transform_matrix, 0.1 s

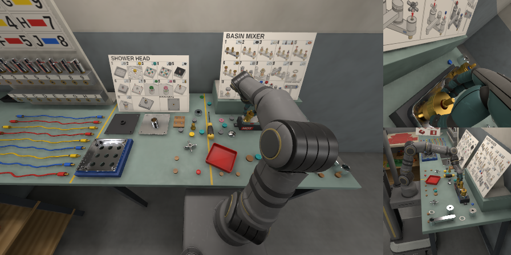R 476 -131 889, 0 0 -100, 15 -99 0, 32, tips 12 17 104, 20 61 105, 5 61 105. Base. Head 0 50. Camera 17 159 1331, 64 0 -77, 0 -100 0
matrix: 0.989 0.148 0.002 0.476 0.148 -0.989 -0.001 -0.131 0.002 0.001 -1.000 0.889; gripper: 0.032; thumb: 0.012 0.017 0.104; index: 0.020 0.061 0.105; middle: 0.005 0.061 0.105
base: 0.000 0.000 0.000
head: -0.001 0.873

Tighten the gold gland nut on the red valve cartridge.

matrix: 0.961 0.275 0.002 0.475 0.275 -0.961 -0.001 -0.132 0.002 0.001 -1.000 0.890; gripper: 0.031; thumb: 0.012 0.016 0.104; index: 0.020 0.062 0.105; middle: 0.005 0.062 0.105
